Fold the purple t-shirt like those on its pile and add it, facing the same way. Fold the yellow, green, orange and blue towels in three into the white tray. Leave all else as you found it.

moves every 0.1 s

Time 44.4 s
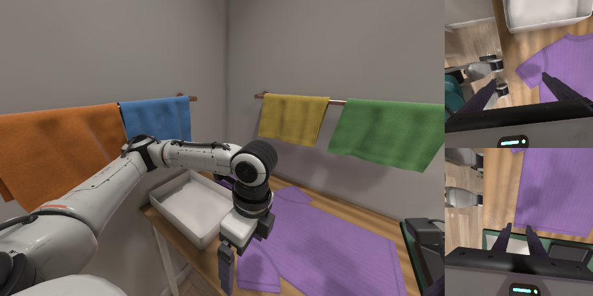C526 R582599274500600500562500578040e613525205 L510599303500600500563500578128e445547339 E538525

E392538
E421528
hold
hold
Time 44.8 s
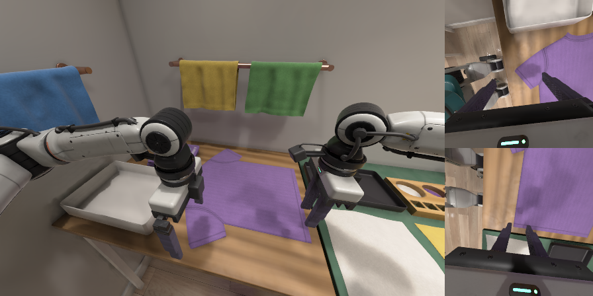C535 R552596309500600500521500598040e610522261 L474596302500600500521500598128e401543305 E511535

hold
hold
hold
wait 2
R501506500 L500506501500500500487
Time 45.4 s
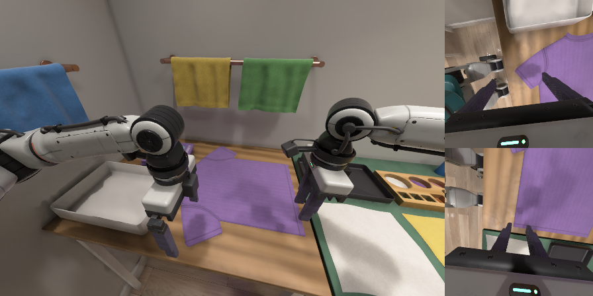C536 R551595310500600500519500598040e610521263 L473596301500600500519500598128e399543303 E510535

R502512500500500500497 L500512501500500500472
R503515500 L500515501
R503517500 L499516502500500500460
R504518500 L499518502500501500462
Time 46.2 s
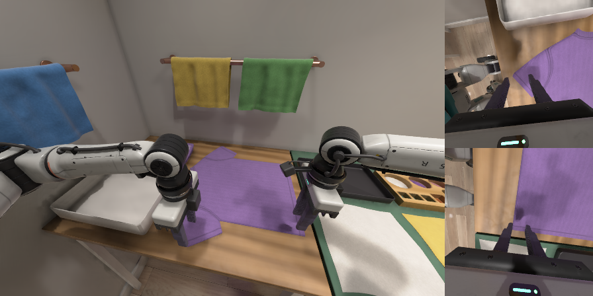C536 R553610310500600500519500598035e611528264 L473610303500600500519500598048e398550302 E510535

R503517500500500500497 L499517501500500500488
R503515501 L499515501
R503513500 L500513501
R502508500 L500507501
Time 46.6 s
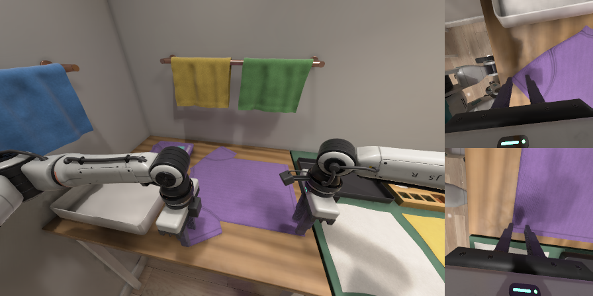C536 R555617310500600500519500598032e612532264 L472617303500600500520500598036e398554301 E510535

hold
L500500500
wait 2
R500501500
R500502500 L500501500
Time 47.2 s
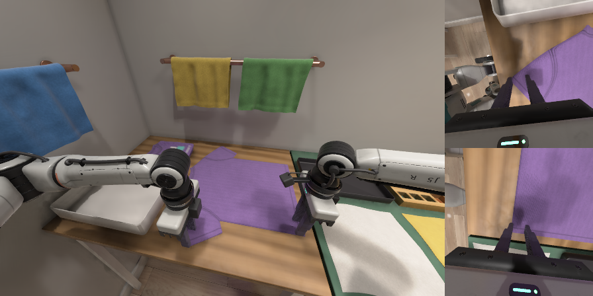C536 R555618310500600500519500598032e612532264 L472618304500600500520500598036e398554301 E510535

hold
R500501500 L500501500
R500502500 L500501500
R500502500 L500501500
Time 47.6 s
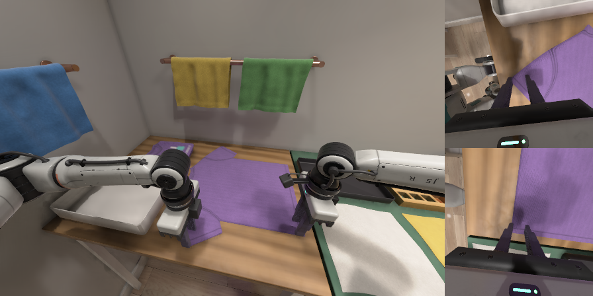C536 R555619310500600500519500598032e612533264 L472618304500600500519500598036e398554301 E510535

R500502500 L500501500
L500501500
R500501500
R500501500 L500501500
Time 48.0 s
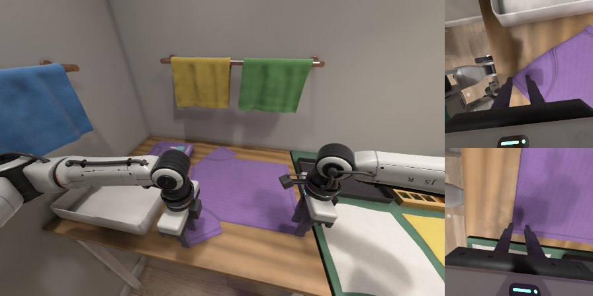C536 R555619310500600500519500598032e612533264 L472619304500600500519500598036e398554301 E510535

R500502500
L500501500
R500501500
R500502500 L500501500
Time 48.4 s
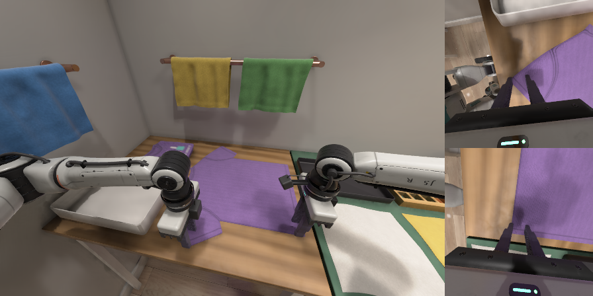C536 R555620310500600500519500598032e612533264 L472619304500600500519500598036e398555301 E510535

hold
R500501500
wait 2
R500502500 L500501500
hold
R500502500 L500501500
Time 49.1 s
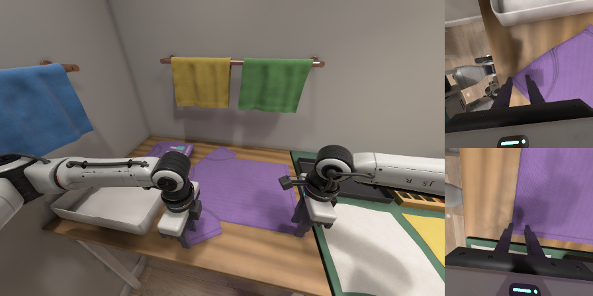C536 R555620310500600500519500598032e612533265 L472619304500600500519500598036e398555301 E510535

L500502500
R500503500
hold
L500501501
L500502501
L500502500
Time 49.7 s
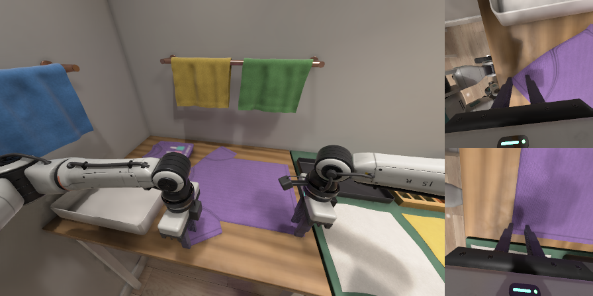C536 R555620310500600500519500598032e612533265 L473620304500600500519500598036e398555301 E510535

L500502500
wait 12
L500503500
hold
L500502500
hold
hold
R500502500500500500496 L500502500500501500494
L500502501
R500503501499500500490 L500502502500500500490
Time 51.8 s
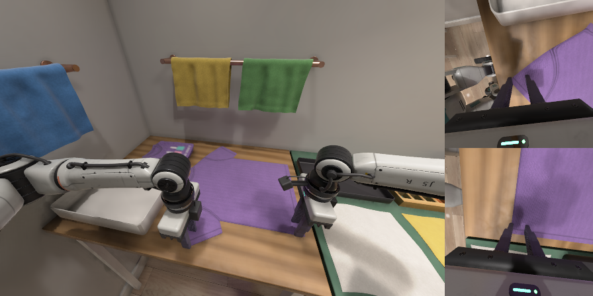C536 R555620310500600501520499598032e612533265 L473620304500600500520500598036e397555301 E510535

R500503502499500500490 L500502502500500500490
R500503501 L500502502500500500490
R501503502 L500502502500500500497
R501503502500500501495 L501503502500500500490
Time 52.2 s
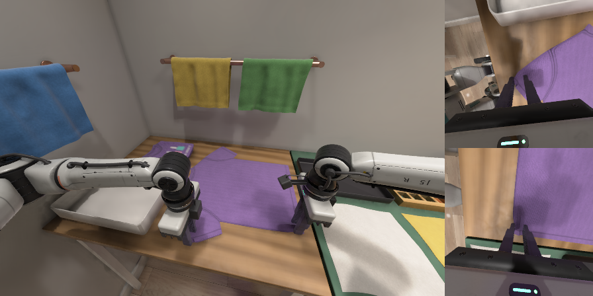C536 R555620311500600500520500598022e611533265 L473620305500600500520500598026e397555301 E510535

L501503502500500500490
R500504501500500500497 L500502501499500500497
L500503502500500500492
R501503501499500500496 L500503502500500501497
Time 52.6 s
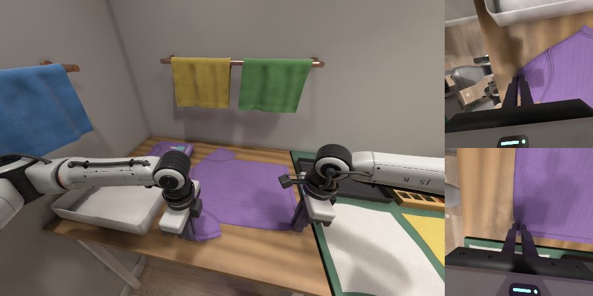C536 R555620312500600501520499598014e611534265 L473620305501600500520500598007e398555301 E510535

R501503502 L500503502500500501505
R500504502499500500497
R501504502500500500500 L500503502
L500503502499500500494
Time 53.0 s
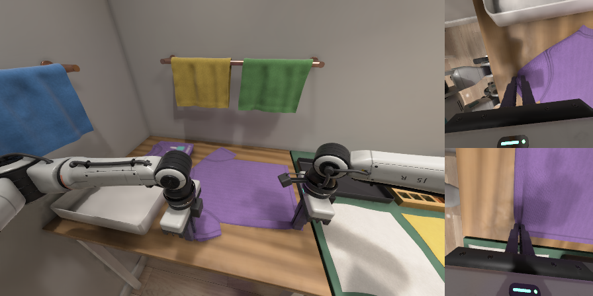C536 R555620312500600500520500598005e611534265 L473620306500600500520500598012e398555301 E510535

R501503502 L500503503
R501504503 L500503503500499500494
L501503502
L500503501
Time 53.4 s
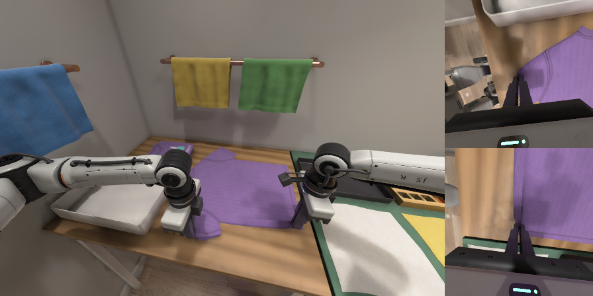C536 R555620313500600500520500598005e611534266 L473620307500600500519500598005e398555301 E510535

R501503501 L500503501
hold
R500504501
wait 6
R501501502499500500500 L501496504
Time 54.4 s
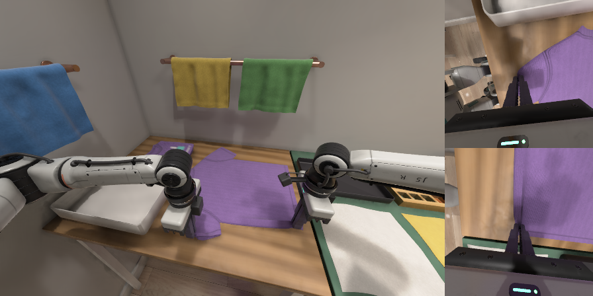C536 R556620313500600500520500598005e611534266 L473620307500600500519500598005e398555301 E510535

R501499503498500501500 L502488507
R500496503497500501500 L502483509499501500500
R500494503497500500500 L502482509
R500494504497500500500 L502482511
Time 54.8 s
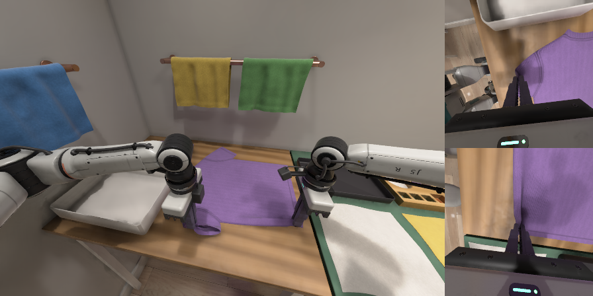C536 R556618314499600496520504598005e610533267 L474612311500600499520501598005e399552302 E510535

R501494504497500501500 L503483513500500501500
R501494505497500501500 L503484515
R501495506497500500500 L504483518
R501495506497500500500 L504484520499500500500
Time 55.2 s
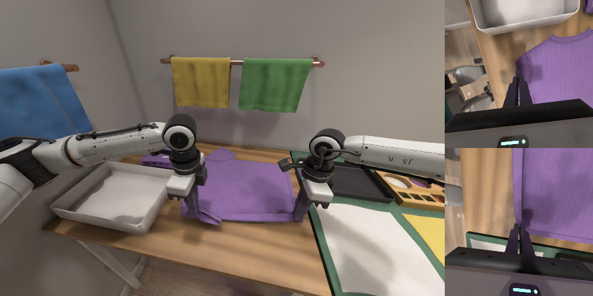C536 R556616316498600491520509598005e608533268 L476605318499600499520502598005e403549304 E510535

R502495506497500501500 L504486521
R502495507497500501500 L505489523
R501496508497500500500 L505490524500500500500
R501497508497500500500 L505491526
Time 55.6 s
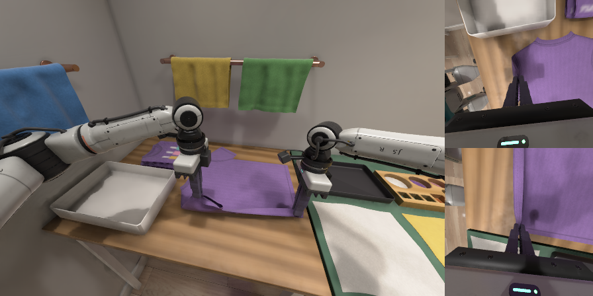C536 R557614320497599486520514597005e605533271 L478600329499600497520503598005e407546307 E510535

R502497508498500501500 L505493527500500500500
R502498508497500501500 L505496527
R501499508497500500500 L505498528
R502500509497500500500 L505501528500500500500e516495505
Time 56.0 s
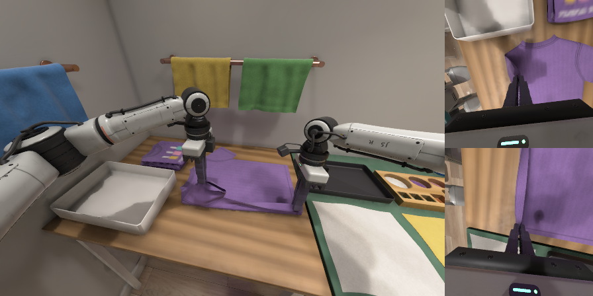C536 R558613323496598481519519596005e602534274 L480598341499600496520504598004e414544309 E510535

R502500509497500501500 L506504527e517494505
R502500508497500501500 L506505527500500500500e519497505
R502501508497500500500 L505506526
R502501508497500500500 L505508525500500500500
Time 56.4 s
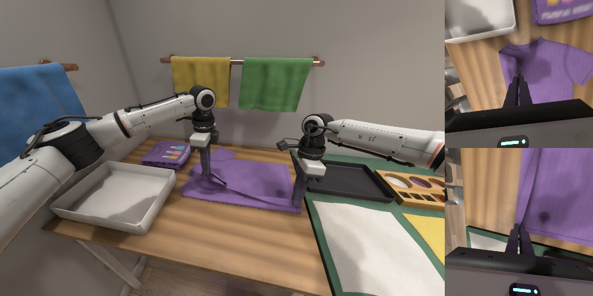C536 R558613327495597476519524595005e597535277 L483600353499600495520505598004e423543311 E510535

R501502507497500500500 L505510523
R501504506497500500500 L504513522
R501504505497500501500 L503515520
R501504505498500501500 L503516517500500500500
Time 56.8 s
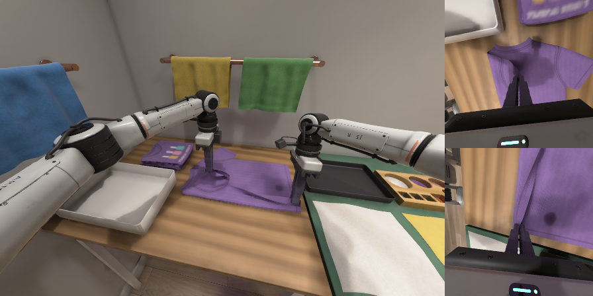C536 R559614330494596472519529594005e593537280 L484606362499600494520506598004e432544312 E510535

R501504505498500500500 L503516515
R501505504497500500500 L503517513
R501505503497500500500 L503518511
R501505503498500500500 L502517510500500501500
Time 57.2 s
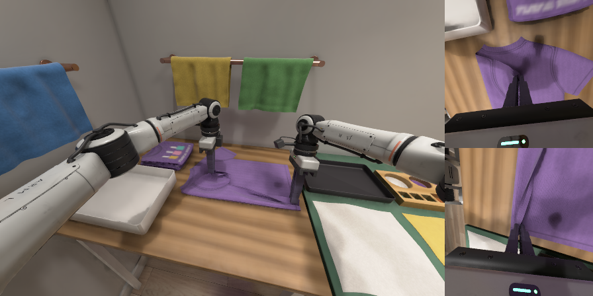C536 R559616331494594468519533593005e588540282 L486614367499600493520507598004e440547312 E510535

R501505503498500501500 L501516508
R500504501 L501510504
hold
hold
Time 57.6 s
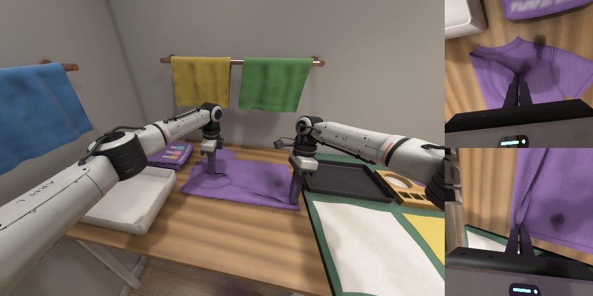C536 R559617332493594466518534592005e586541284 L486617369498600493521507598004e445548312 E510535

hold
hold
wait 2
R500501500506500498500 L500501500501500499500
R501502500512500497500 L500502500502499499500
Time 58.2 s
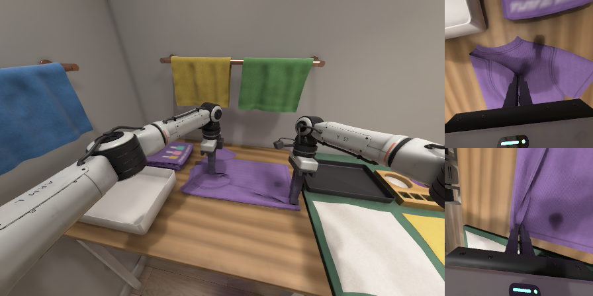C536 R559617332494595470519531593005e588540282 L486617369498600494520506598004e443549311 E510535

R500501498515500497500 L500503500503499499500
R500502498516500497500 L500503500503500499500
R499502499515500497500e522487484 L499503499503500499500
R499502499512500498500 L500503499503500499500
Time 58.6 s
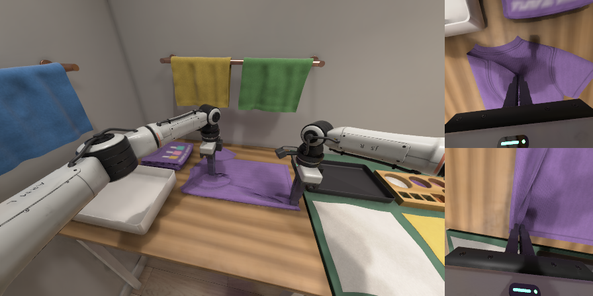C536 R559618331500600494520506598005e600535275 L486618369500600499520501598004e438550312 E510535

R499502499507500499500
hold
hold
hold
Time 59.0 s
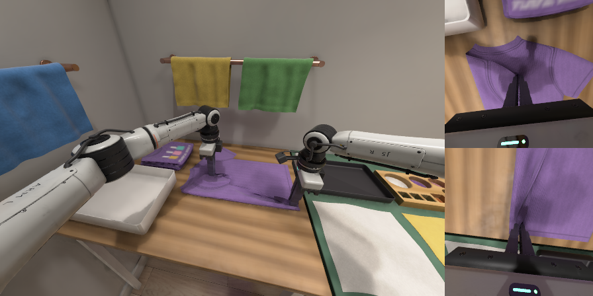C536 R559618331501600500520500598005e603533273 L486618369501600500520500598004e436550312 E510535

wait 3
L500502500
hold
L500501500
hold
hold
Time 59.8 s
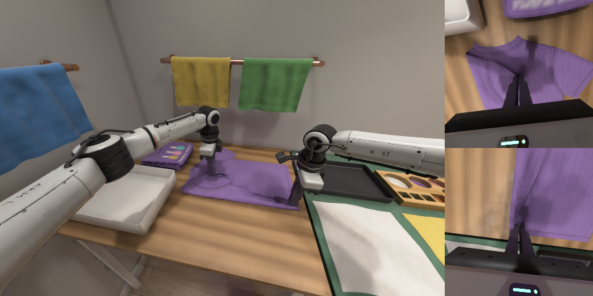C536 R559618331500600500520500598005e603534273 L486618369501600500520500598004e436550312 E510535

R500501499 L499501499
R500501495 L499502495
R499501491 L498502492
R498501489 L498501489
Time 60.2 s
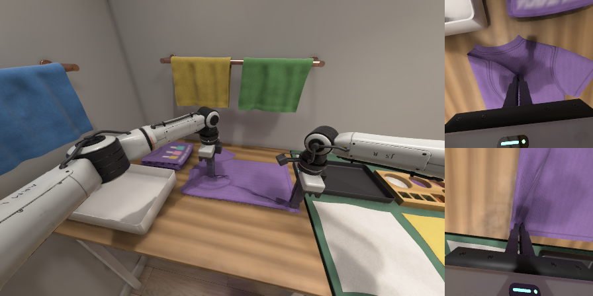C536 R559618328500600500520500598005e604533272 L485619366500600501520499598004e434551312 E510535

R497501489 L498501488
R497500488 L498501487
R498501486 L497501486
R498501486 L497501485
